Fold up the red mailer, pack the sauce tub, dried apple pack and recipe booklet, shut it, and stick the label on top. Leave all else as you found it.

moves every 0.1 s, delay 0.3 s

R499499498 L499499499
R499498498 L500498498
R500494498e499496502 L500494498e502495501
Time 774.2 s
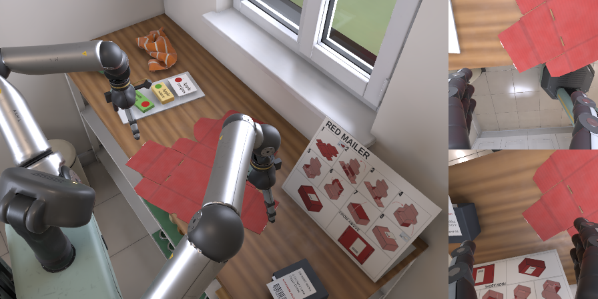C550 R521738411500600500456500590126t500425645i523574647m500574647r477574647e494660338 L421739487500600500545500411126t500576645i523426647m500426647r477426647e355654449

R500489498e500491502 L499489499e501490501
R499485498e500486502 L499484499e501485502
R499482499e500483503 L499480498e502482502
R499477499e499480503 L500477498e502479501
R499473498e497478503 L500473498e503476499
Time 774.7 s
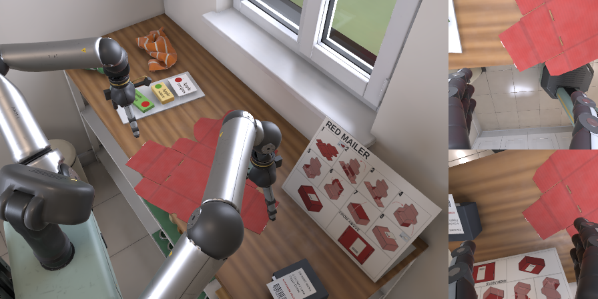C550 R521734411500600500456500590126t500425645i523574647m500574647r477574647e494656338 L421734487500600500545500411126t500576645i523426647m500426647r477426647e356650449

R500473498e497478503 L499473499e503477499
R500478498e499481503 L499477499e502479501
R499480499e500481503 L500479499e502480502
R499479499e499481502 L500479499e502480502
R500478499e499481502 L500479498e502480501
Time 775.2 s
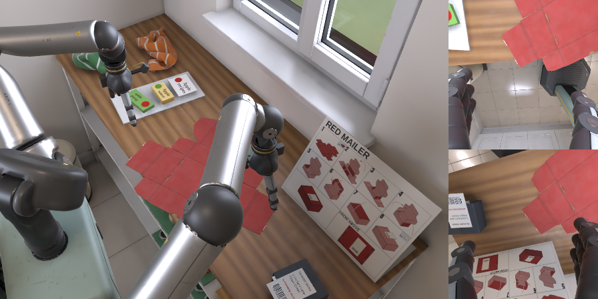C550 R521721411500600500456500590126t500425645i523574647m500574647r477574647e493644339 L420721487500600500545500411126t500576645i523426647m500426647r477426647e356638448

R500477498e499480502 L499477498e502479501
R499480498e500481502 L499479498e501480502
R499479498e500481502 L499479498e502479501
R499478498e499481502 L499478499e502479501
R499479498e499481502 L500479499e502480502
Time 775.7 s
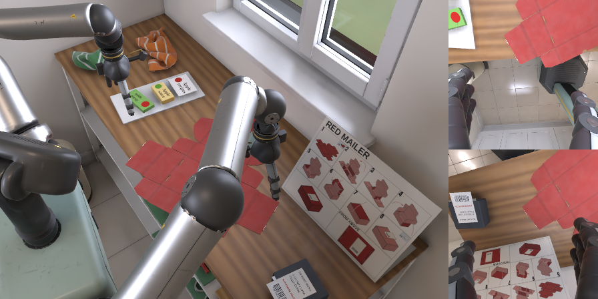C550 R521709411500600500456500590126t500425645i523574647m500574647r477574647e493632339 L421710487500600500545500411126t500576645i523426647m500426647r477426647e356626448

R499480498e499481502 L500479498e502480502
R500480498e499481503 L499479498e502480501
R500479498e499481503 L499478498e502480501
R499479498e500482503 L500479498e502480502
R499479499e500482503 L500479498e502480502
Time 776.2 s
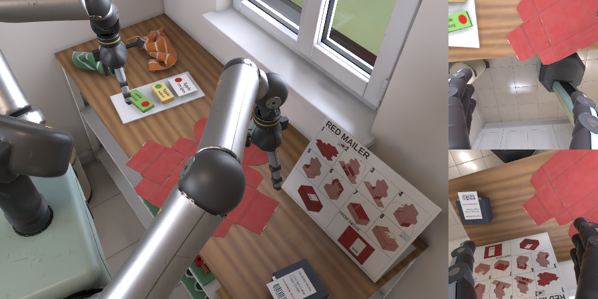C550 R521698411500600499456500590126t500425645i523574647m500574647r477574647e493621339 L421698487500600500545500411126t500576645i523426647m500426647r477426647e356615448

R500478499e499480503 L499478499e502479501
R499479498e499480502 L499479499e502480502
R499479498e500481502 L499479498e502480502
R499481498e501481502 L499480498e501480502
R499484498e502482502 L500483498e501482504
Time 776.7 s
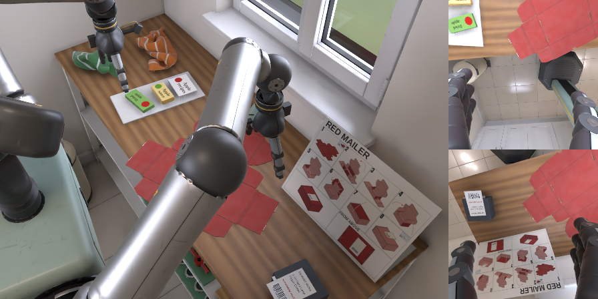C550 R521687411500600500456500590126t500425645i523574647m500574647r477574647e493610339 L421687487500600500545500411126t500576645i523426647m500426647r477426647e356603448

R499488498e502487502 L500488498e502487504
R499494498e500495502 L499493498e502493502
L499497498
R500498498
hold
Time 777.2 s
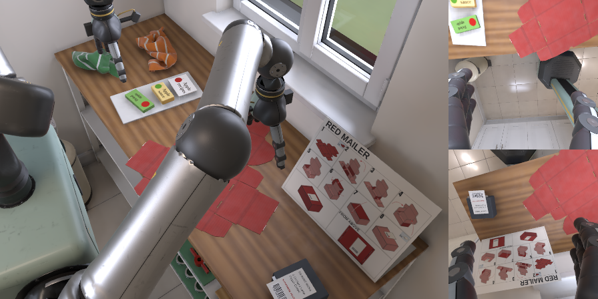C550 R521680411500600500456500590126t500425645i523574647m500574647r477574647e494601338 L421680487500600500545500411126t500576645i523426647m500426647r477426647e355595449

hold
hold
B499502501
B497508503
B494517506
B491527509
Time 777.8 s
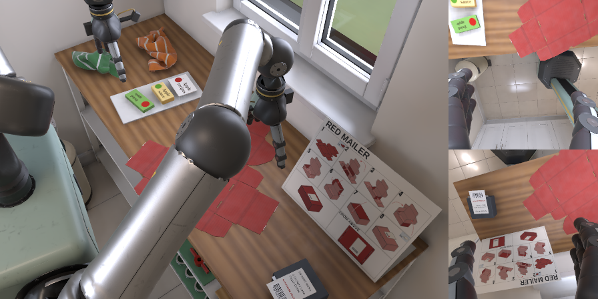C550 R521679411500600499456500590126t500425645i523574647m500574647r477574647e494601339 L421679487500600500545500411126t500576645i523426647m500426647r477426647e355595449

B488536512
B486543514
B484548516
B482551518
B481554519
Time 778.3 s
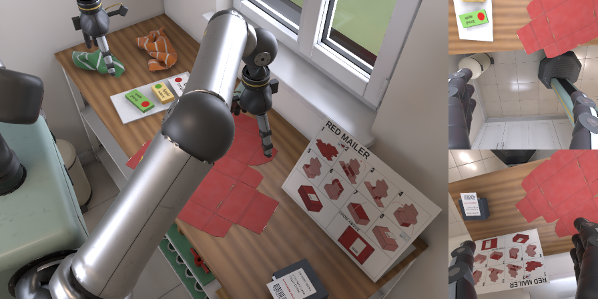C550 R509679424500600500453500588126t500425645i523574647m500574647r477574647e482601354 L406679497500600500548500412126t500576645i523426647m500426647r477426647e339595459

L500498497 B481554519
B482553518
B483549517
B484546516
B487539514
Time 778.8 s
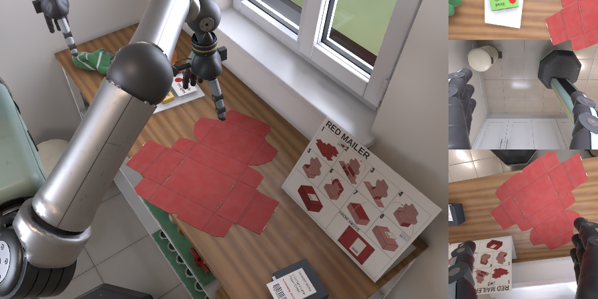C550 R480679454500600499447500585126t500425645i523574647m500574647r477574647e458601381 L372679519500600500554500416126t500576645i523426647m500426647r477426647e308595475

B490531511
B492523508
B495513504
hold
hold
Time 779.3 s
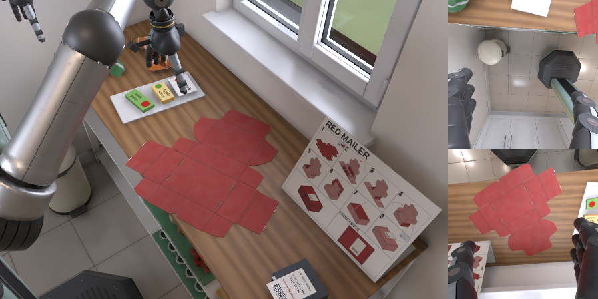C550 R457679474500600499442501582126t500425645i523574647m500574647r477574647e441601398 L346680533500600500558500419126t500576645i523426647m500426647r477426647e287595485

hold
hold
hold
hold
hold
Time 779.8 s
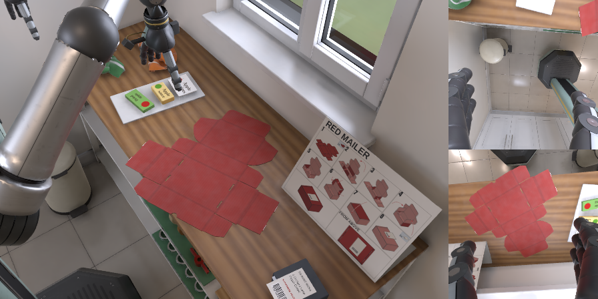C550 R457679474500600500442500582126t500425645i523574647m500574647r477574647e440601399 L345679533500600500558500419126t500576645i523426647m500426647r477426647e286595486

hold
hold
Ri500501500m500501500r500501500
Rt500494497i500507497m500507497r500507497
R498499499t500484490i500516491m500516491r500516491
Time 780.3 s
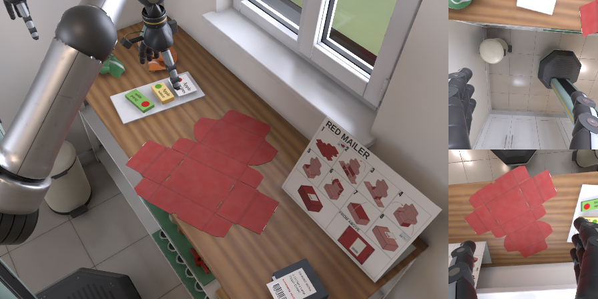C550 R455679475500600499442500581126t500425645i523574647m500574647r477574647e440601399 L344679534500600500559500419126t500576645i523426647m500426647r477426647e286595486

Rt500477483i500523485m500523485r500523485
Rt500478483i500522485m500522485r500522485
Rt500485487
L500499498
Rt500496496
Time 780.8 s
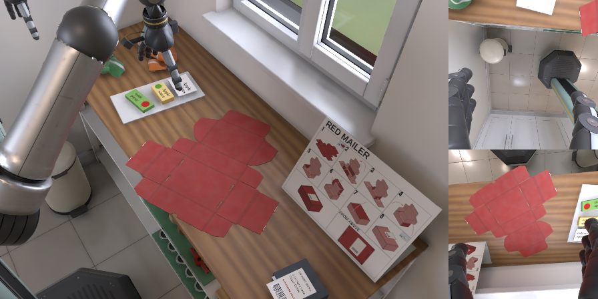C550 R455679475500600499442500581126t500409635i523592636m500592636r477592636e440601399 L344679534500600500558500419126t500576645i523426647m500426647r477426647e286595486

hold
Lt500501500i500499500m500499500r500499500
Lt500506497i500494497m500494497r500494497
Lt500515490i500484491m500484491r500484491
Lt500523483i500479487m500479487r500479487
Lt500522482i500479486m500479486r500479486
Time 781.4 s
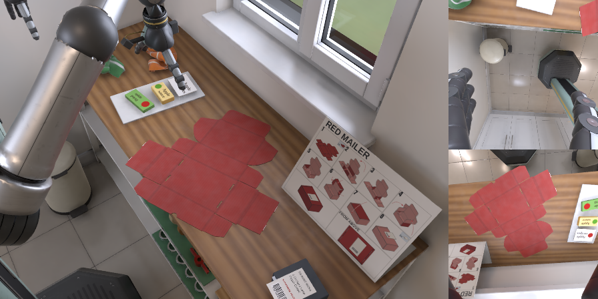C550 R455679475500600499442500581126t500398625i523602629m500602629r477602629e440601399 L344680534500600500558500419126t500577645i523425646m500425646r477425646e286595486

Lt500515487i500486489m500486489r500486489
Li500492494m500492494r500492494
hold
hold
R502511497502497502500t500502502i500497501m500497501r500497501 L498508486496487500500t500498502i500503502m500503502r500503502
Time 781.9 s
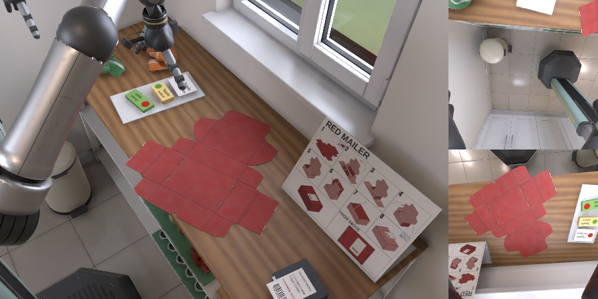C550 R456679475500600499442500581126t500398625i523602629m500602629r477602629e440601399 L344679534500600500558500419126t500600627i523400630m500400630r477400630e286595486

R505522495504495505500t500506505i500493504m500493504r500493504 L496517474492475500500t500494506i500507504m500507504r500507504
R507525494505494506500t500509508i500490505m500490505r500490505 L498520470490471500500t500491509i500510506m500510506r500510506e491509503
R507525494505494506500t500511509i500490506m500490506r500490506 L500519470489471500500t500488510i500511507m500511507r500511507e493508502
R507526494505494506500t500511509i500490507m500490507r500490507 L501518470488471501500t500487509i500511507m500511507r500511507
R507525494505494505500t500511508i500489508m500489508r500489508 L503517472487473500500t500487509i500510507m500510507r500510507
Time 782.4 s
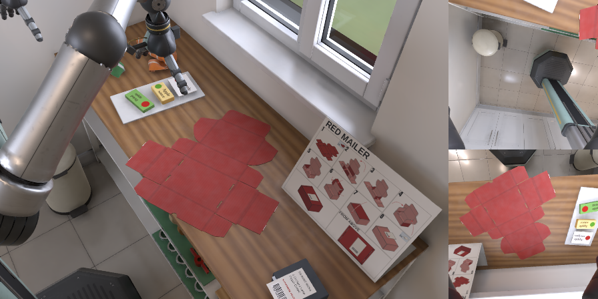C550 R457686474495600503438495578126t500401628i523597632m500597632r477597632e449605395 L343685527501600492576494436126t500599628i523403632m500403632r477403632e282599487

R506525495505494505500t500511507i500489507m500489507r500489507 L504516474485473500500t500488508i500510506m500510506r500510506
R506526495504494505500t500502501i500498501m500498501r500498501 L506516474484473501500t500489507i500510506m500510506r500510506
R507526494504494504500t500511505i500495502m500495502r500495502 L510515474484474502500t500489505i500511505m500511505r500511505
R508525494504494503500t500499500i500498501m500498501r500498501 L513514474483475502500t500489503i500511504m500511504r500511504
R508525493504494502500t500500501i500497502m500497502r500497502 L515513475482475503500i500510502m500510502r500510502
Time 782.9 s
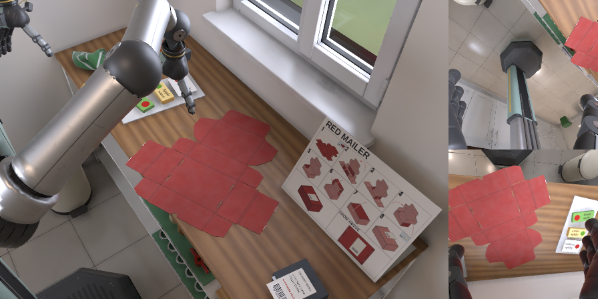C550 R460700472484598510431481570126t500415639i523581642m500581642r477581642e461615389 L345695512511595470598485487126t500583641i523418642m500418642r477418642e274611492

R507526494504494502500t500499500 L516513476482475503500i500509501m500509501r500509501
R507525495503494501500t500503502e507513499 L518513476481476504500t500499500i500509500m500509500r500509500
R507524495503494500500t500511505i500496502m500496502r500496502e504510502 L521513477480477505500t500498500i500510500m500510500r500510500
R506525495502494498500t500500501i500501500m500501500r500501500e503511504 L523514478480477506500t500494500i500505500m500505500r500505500
R507526495501495497500t500501501i500501500m500501500r500501500 L525515477480477506500t500491500i500505500m500505500r500505500
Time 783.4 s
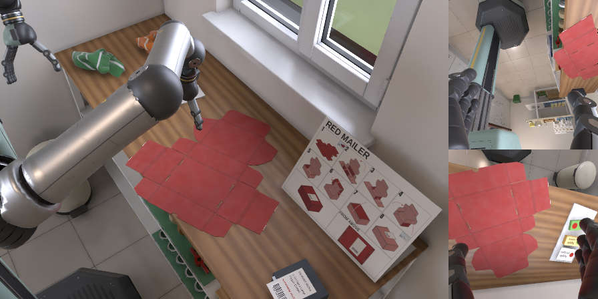C550 R465715470477596515424473560126t500417640i523579644m500579644r477579644e468623385 L354703498526582448592494538118t500570645i523434647m500434647r477434647e269626496

R506525495500496495500t500498500 L527516476480477507500t500489500i500504500m500504500r500504500
R506525494499496494500 L528516476480478508500t500495500i500502500m500502500r500502500
R506525495498497493500 L528518475480477508500t500489502i500508501m500508501r500508501
R506526496497498493500t500501500 L529521474481477508500t500501499i500501500m500501500r500501500
R506525495497499493500 L529523472481477509500t500499499
